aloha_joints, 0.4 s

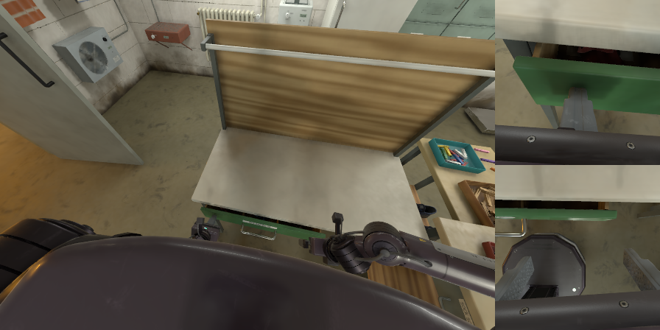R joints 55 72 -105 135 -44 -50 127, 262 -215 876, 24 2 -97, 9 -100 0, 110. L joints -20 41 -58 94 46 -16 40, 312 216 734, 78 0 -63, 0 -100 -1, 0. Torso joints 826. Base. Head 12 56. Camera 119 13 1526, 55 11 -83, 20 -98 0
[-0.352, 0.722, -1.015, 1.634, 0.810, -0.287, 0.696, 0.00, 0.954, 1.262, -1.829, 2.362, -0.771, -0.875, 2.218, 1.00, 0.826, 0.000, 0.000, 0.000, 0.201, 0.978]

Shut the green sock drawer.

[-0.327, 0.714, -1.001, 1.620, 0.789, -0.291, 0.703, 0.00, 0.955, 1.260, -1.827, 2.360, -0.775, -0.873, 2.222, 1.00, 0.826, 0.000, 0.000, 0.000, 0.201, 0.977]
